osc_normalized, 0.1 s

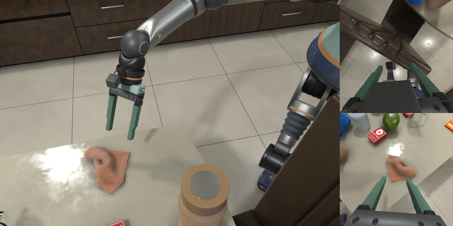R 612 -518 858, 50 5 -87, 9 -100 0, 58. L 410 21 1045, 0 0 -100, 0 -100 0, 80. Camera 926 -142 1446, -55 -38 -74, -55 84 -2

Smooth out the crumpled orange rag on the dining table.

[0.025, 0.007, -0.113, 0.006, -0.030, -0.001, 0.48, 0.000, 0.000, 0.000, 0.000, 0.000, 0.000, -1.00]
